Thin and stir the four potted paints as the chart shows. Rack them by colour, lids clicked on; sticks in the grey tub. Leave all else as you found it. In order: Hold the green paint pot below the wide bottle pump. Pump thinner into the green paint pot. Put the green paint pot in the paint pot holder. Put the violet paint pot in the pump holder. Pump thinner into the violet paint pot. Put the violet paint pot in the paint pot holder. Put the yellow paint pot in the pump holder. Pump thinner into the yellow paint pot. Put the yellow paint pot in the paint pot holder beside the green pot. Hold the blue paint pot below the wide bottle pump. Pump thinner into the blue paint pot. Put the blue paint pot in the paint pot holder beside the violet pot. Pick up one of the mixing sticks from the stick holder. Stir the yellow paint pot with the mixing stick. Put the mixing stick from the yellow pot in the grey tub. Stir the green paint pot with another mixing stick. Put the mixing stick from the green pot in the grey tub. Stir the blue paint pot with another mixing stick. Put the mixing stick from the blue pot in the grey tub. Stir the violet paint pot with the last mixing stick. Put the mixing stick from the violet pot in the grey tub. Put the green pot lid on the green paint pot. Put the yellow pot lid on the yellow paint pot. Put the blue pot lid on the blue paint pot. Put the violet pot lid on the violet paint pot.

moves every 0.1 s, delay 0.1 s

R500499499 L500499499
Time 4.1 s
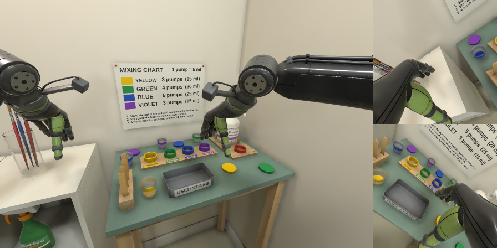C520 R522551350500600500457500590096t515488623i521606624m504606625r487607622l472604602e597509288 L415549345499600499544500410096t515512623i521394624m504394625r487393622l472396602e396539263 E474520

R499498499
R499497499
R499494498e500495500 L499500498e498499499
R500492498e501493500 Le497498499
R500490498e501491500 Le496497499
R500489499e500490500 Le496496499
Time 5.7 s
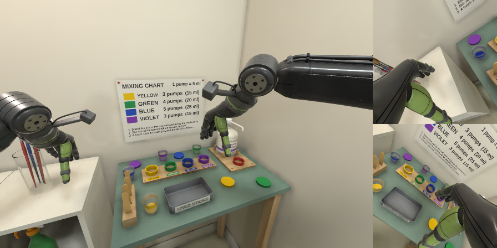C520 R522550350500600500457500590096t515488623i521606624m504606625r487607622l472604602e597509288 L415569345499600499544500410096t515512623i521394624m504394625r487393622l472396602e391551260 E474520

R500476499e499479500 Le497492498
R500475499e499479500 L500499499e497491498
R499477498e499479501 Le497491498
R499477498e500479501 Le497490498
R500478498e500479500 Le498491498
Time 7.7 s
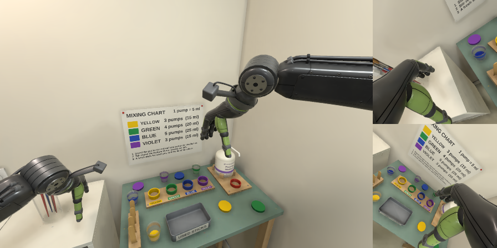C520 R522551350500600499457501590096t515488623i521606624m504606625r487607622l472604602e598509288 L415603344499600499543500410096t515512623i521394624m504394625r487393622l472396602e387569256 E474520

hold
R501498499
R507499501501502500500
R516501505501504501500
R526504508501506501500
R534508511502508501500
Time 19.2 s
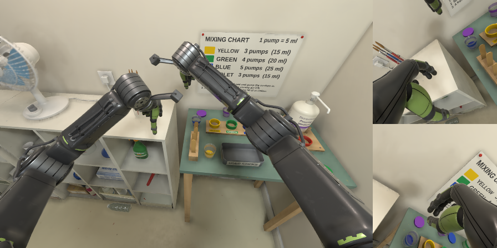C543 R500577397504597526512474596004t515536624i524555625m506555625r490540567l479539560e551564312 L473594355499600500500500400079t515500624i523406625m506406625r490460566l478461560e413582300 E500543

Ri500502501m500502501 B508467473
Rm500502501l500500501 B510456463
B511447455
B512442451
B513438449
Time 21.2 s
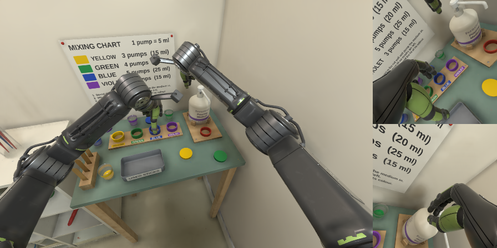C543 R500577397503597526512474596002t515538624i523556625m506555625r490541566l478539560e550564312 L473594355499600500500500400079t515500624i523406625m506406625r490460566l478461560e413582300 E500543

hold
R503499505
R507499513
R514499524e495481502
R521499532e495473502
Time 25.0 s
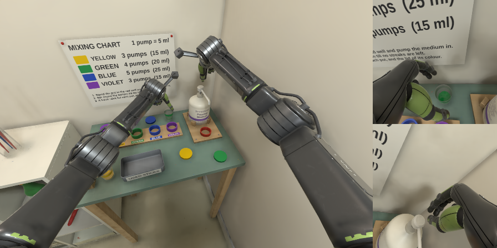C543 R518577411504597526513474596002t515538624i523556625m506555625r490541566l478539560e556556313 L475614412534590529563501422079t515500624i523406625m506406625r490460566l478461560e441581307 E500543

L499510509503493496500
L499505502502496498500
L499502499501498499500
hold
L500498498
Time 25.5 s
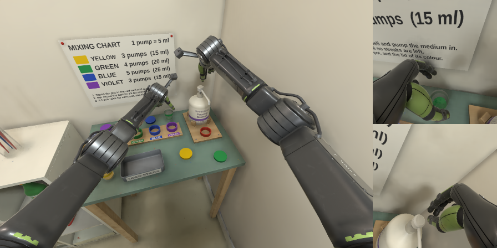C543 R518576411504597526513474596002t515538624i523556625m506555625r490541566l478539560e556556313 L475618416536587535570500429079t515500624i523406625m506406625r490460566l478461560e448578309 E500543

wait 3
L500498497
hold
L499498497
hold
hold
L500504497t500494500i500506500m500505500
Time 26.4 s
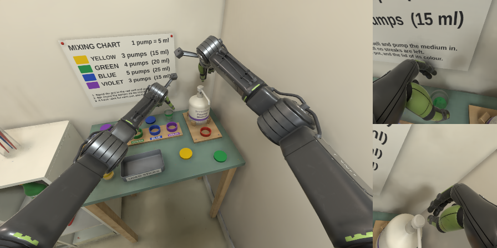C543 R518576411504597526513474596002t515538624i523556625m506555625r490541566l478539560e556556313 L475618416536587535570500429079t515500624i523406625m506406625r490460566l478461560e448578309 E500543

L501509496
L502514495t500495500i500506500m500505500
L502516496t500495500i500506500m500505500
L501517497t500495500i500506500m500505500
L500516497t500495500i500506500m500505500
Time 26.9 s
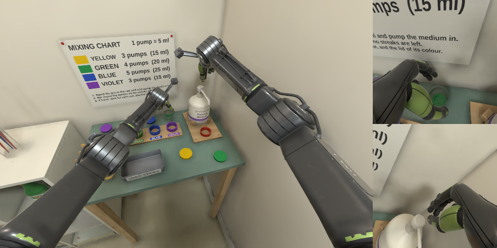C543 R518576411504597526513474596002t515538624i523556625m506555625r490541566l478539560e556556313 L476624415536587535570500429066t515494624i523413625m506413625r490460566l478461560e449581308 E500543

L500513497t500495500i500505500m500505500
L499509497t500495500i500505500m500505500
L500505498t500496500i500505500m500505500
L500503497t500496500i500505500m500505500
L500500497t500496500i500505500m500505500
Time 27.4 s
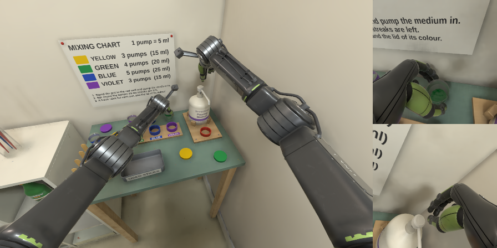C543 R518576411504597526513474596002t515538624i523556625m506555625r490541566l478539560e556556313 L476631415536587535570500429050t515486624i523422625m506421625r490460566l478461560e451581307 E500543

L499499497t500496500i500501500m500505500
Lt500501500i500499500m500505500
Lt499500500i501500500m500501500
Lt500495499i500503500m500502499r500500499l501500499
Lt500489499i500505500m500503499r500500497l501500497
L500497497t501487498i499506499m500505498
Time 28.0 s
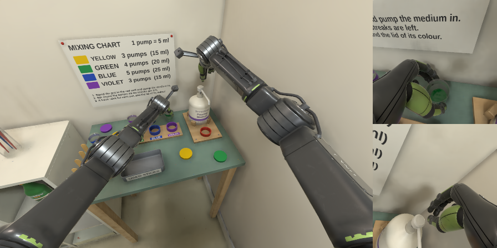C543 R518577411504597526514474596002t515538624i523556625m506555625r490541566l478539560e556556313 L476632416536587535570500428046t515486624i524424625m506426626r490460566l479461560e451581307 E500543

L500494497r500500497l501500497
L499490497t501488499i499507499m500506499r500500497l501500497
L500486497m500506499r500500497e494496502
L501484495500501500500r500500497l500500498e491497502
L505477489500502500500r500500497l500500498
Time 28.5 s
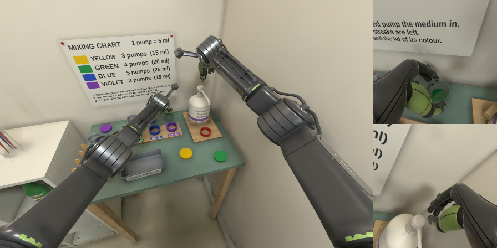C543 R518576411504597526513474596002t515538624i523556625m506555625r490541566l478539560e556556313 L476628415536587535570500428043t515484624i524425625m506426625r490460561l479461555e449581308 E500543

L511472481499503501500
L518477470499504501500r500499498l500499498
L525486460499504501500
L529495456499504501500
L531500457499504501500r499499499l500499499
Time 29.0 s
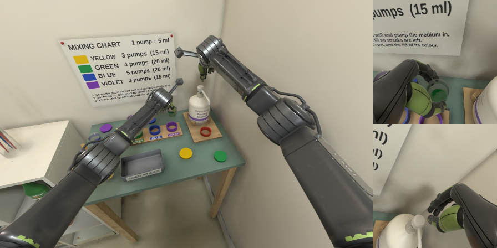C543 R518576411504597526513474596002t515538624i523556625m506555625r490541566l478539560e556556313 L483618404536587532566500425043t515484625i524425625m506426625r490460558l479460552e440588304 E500543

L534503460499503501500
L536504463499503501500e509511494
L537504468499503500500r500498499l500499499
L533504475499503500500
L526503483
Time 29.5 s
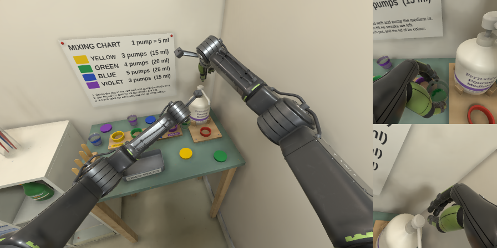C543 R518576411504597526513474596002t515538624i523556625m506555625r490541566l478539560e556556313 L501619384537588530562501422043t515484625i524425625m506426625r490458557l478459551e442596300 E500543

L516501491499502501500
L507500496
hold
hold
hold
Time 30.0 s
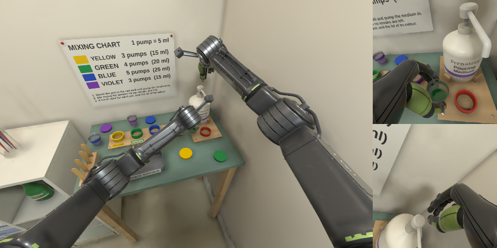C543 R518576411504597526513474596002t515538624i523556625m506555625r490541566l478539560e556556313 L508620379537589528560500420043t515484625i524425625m506426625r490457556l478458550e446597299 E500543

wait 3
L499499500
hold
L500499499
hold
R499501499 L503499499
R497505500 L508500501
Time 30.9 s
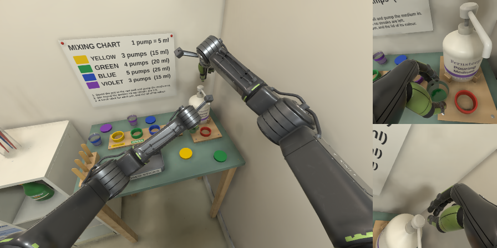C543 R518576411504597526513474596002t515538624i523556625m506555625r490541566l478539560e556556313 L508620379537589528560500420043t515484625i524425625m506426625r490457556l478458550e446597299 E500543

R496508501 L518501504e516489506
R497510501 L529502508e523479511
R499511500 L533502509e527475512
R500511499 L530501508500499499500e526477509
R500506498 L520503504e519484505
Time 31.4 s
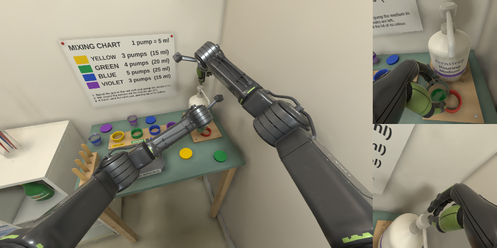C543 R517581413504597525513474596002t515538624i523556625m506555625r490541566l478539560e554558313 L520622383537589527560500420043t515484625i524425625m506426625r490457556l478458550e455590303 E500543

L508507501e509492502
L500511499e502498500
R499499498 L498511499
L498510499e500499500
L500506499e500496502
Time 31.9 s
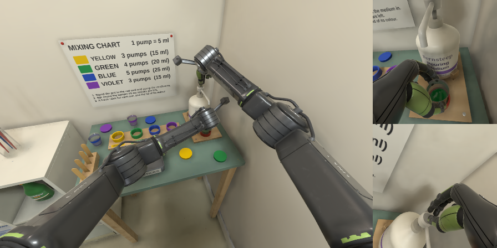C543 R517583413504597526513474596002t515538624i523556625m506555625r490541566l478539560e554559313 L525627384537589528560500420043t515484625i524425625m506426625r490457556l478458550e460587304 E500543

L499503499e500496502
hold
hold
hold
hold
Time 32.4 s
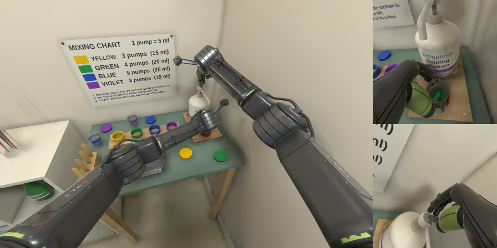C543 R517583413504597526513474596002t515538624i523556625m506555625r490541566l478539560e554559313 L525628385537588528560500420043t516484625i524426625m506427625r490457556l478458550e459585305 E500543

hold
hold
R499499499
hold
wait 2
R500507499 Lt499487498i500505499
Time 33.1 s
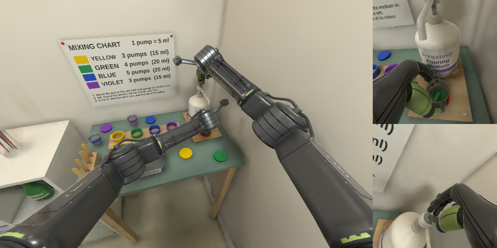C543 R517583413504597526513474596002t515538624i523556625m506555625r490541566l478539560e553559313 L525628385537588528560500420043t516484625i524426625m506427625r490457556l478458550e459585305 E500543

R500515499
R500518498
R500519499
R501519500
R501519500t500497501
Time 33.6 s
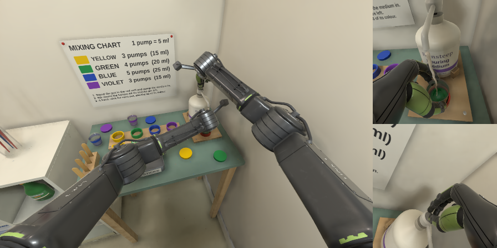C543 R516588413503596526513473596000t515541624i523556625m506555625r490541566l478539560e554562314 L525628385537588528560500420043t516484624i524425625m506427625r490457556l478458550e459585306 E500543

Rt501495502
R502516501t501492503
Rt501490503
Rt501488504
Rt501487504
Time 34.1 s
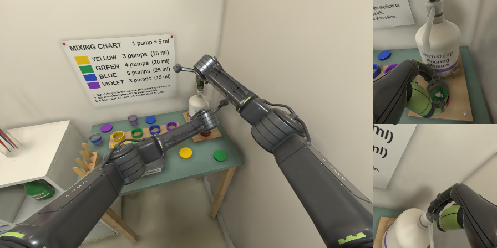C543 R516589414503596527513473595000t514545622i523556625m506556625r490541566l478539560e554563314 L525628386537588528560500420043t515484624i524425625m506426625r490457556l478458550e460585307 E500543

Rt501486504
R502510502t502485504
R502497502t502484504
R501485501t501484504
R499481499t500485504
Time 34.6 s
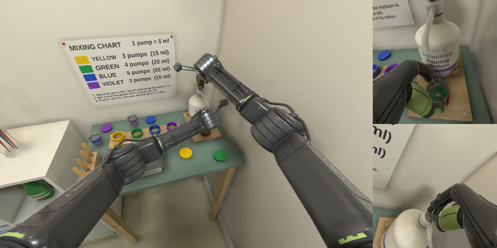C543 R517587414503596526513474596000t516541624i523556625m506556625r490541566l478539560e553561314 L525628385537588528560500420043t515484624i524426625m506427625r490457556l478458550e460585306 E500543

R499488497
R499505497
R500518498t499506499
R500524498t499510497
R501521499t500511497e501509499
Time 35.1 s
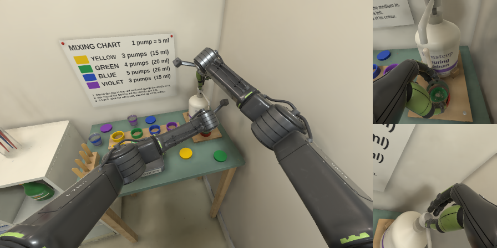C543 R516586413503597526513474596012t515528627i523556625m506556625r490541566l478539560e553561313 L525628385537588528560500420043t515484624i524426625m506427625r490457556l478458550e459585305 E500543

R502515501t500510497e500503500
R503505503t501508498
R503494503t501508498
R503486502
R502482501t501508498
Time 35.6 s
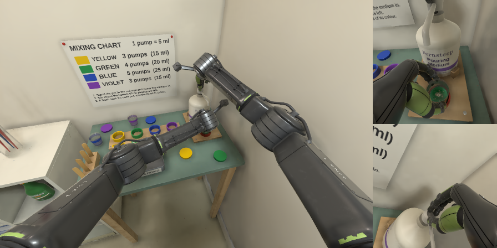C543 R516587413503597526513474596005t515535625i523556625m506556625r490541566l478539560e554561314 L525628385537588528560500420043t515484624i524426625m506427625r490457556l478458550e460585306 E500543

R502488501t500508498
R501504500
R500517499t500498501
R500522498t500495501
R500520498t500493502
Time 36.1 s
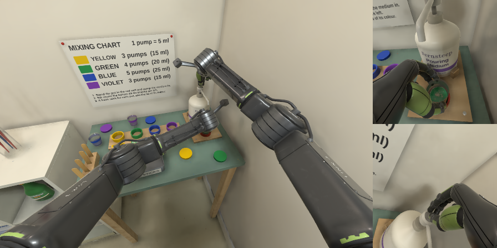C543 R517586413504597526513474596000t515544623i523556625m506555625r490541566l478539560e554560313 L525628385537588528560500420043t515484624i524426625m506427625r490457556l478458550e459585305 E500543

R500514499t500492503
R500505500t500490503
R500494500t500488504
R500486500t500487504
R500482499t500486504
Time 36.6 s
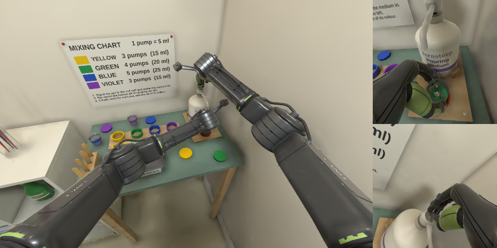C543 R517587413503596526513473595000t515544622i524556626m506556625r490541566l478539560e554561314 L525628385537588528560500420043t515484624i524426625m506427625r490457556l478458550e459585306 E500543

Rt500488503
R500505498
R500518498t500503499
R500523498t500506498
R501521499t500507498
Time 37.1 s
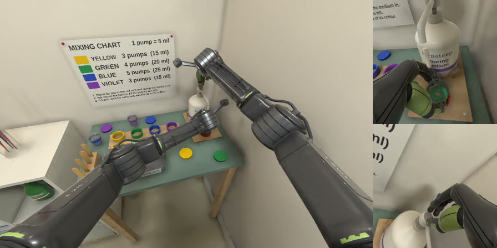C543 R517586413503597526513474596008t515532626i523556626m506555625r490541566l478539560e554561313 L525628385537588528560500420043t515484624i524426625m506427625r490457556l478458550e459585305 E500543

R501515501
R502506502t501505499
R502495503 Lt501487498m500505499
R503486503t502504499
R502482502t502505499e500486501
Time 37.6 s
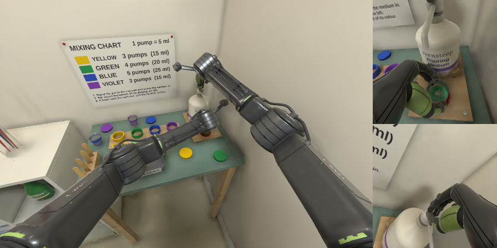C543 R516587413503597526513474596004t514537625i523556626m506555625r490541566l478539560e553562314 L525628385537588528560500420043t515484624i524426625m506427625r490457556l478458550e460585306 E500543

R501484501
R501490500t501506499
Rt500499500
hold
Rt499497501
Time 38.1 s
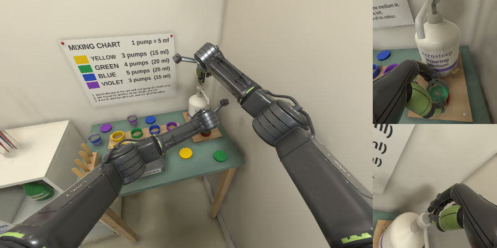C543 R517581413504597525513474596000t516541624i523556626m506555625r490541566l478539560e553557313 L525628385537588528560500420043t516484624i524426625m506427625r490457556l478458550e459585305 E500543

hold
hold
L499497499
L499492499e499493503
L500486499e497486506
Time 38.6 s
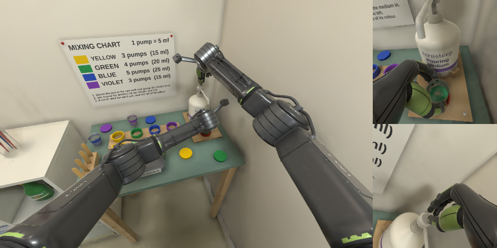C543 R517581413504597526513474596002t515538625i523556626m506555625r490541566l478539560e553557313 L525628384537589528560500420043t516484624i524426625m506427625r490457556l478458550e459585305 E500543

L499481499e496483508
L497482498e495486506
L494484496e492490505
L482483492500499500500e480498503
L468483488500498500500
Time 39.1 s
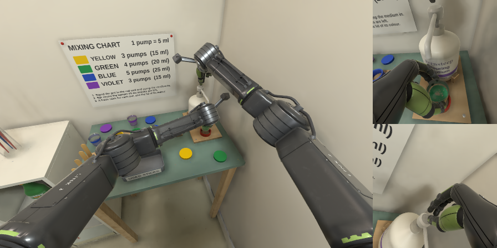C543 R517581413504597526513474596002t515538625i523556626m506555625r490541566l478539560e554557313 L524621384537589528560500420043t516484624i524425625m506426625r490457556l478458550e456579308 E500543

L457486484500498500500
L451492482500498500500
L447497482500498500500e449506492
L447498484500498500500e451503490
L446499488500498500500e453502487
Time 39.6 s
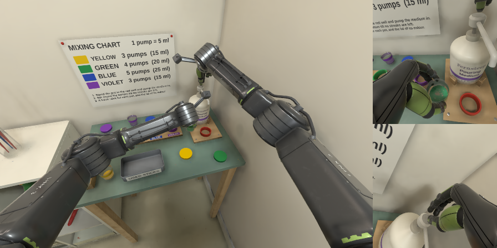C543 R517582413504597526513474596002t515538625i523556626m506555625r490541566l478539560e554557313 L502615377536588530563500423043t516484624i524425625m506426625r490457556l478458550e433582306 E500543

L446499492499498500500e456501485
L446499496499498500500e458498483
L446499500500498500500e461496482
L447498504500498500500e465495482
L447499507500498500500e469495482
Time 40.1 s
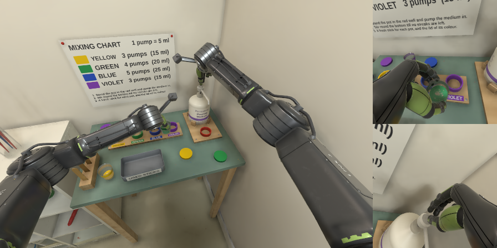C543 R517581413504597526513474596002t515538625i523556626m506555625r490541566l478539560e554557313 L473615374535588531566500425043t516484624i524425625m506426625r490457556l478458550e409581298 E500543

L448499509500498500500e473493483
L449501510500498501500e476493484
L454504509500498501500e481496485
L461506507501498500500e486498488
L474507504501498500500
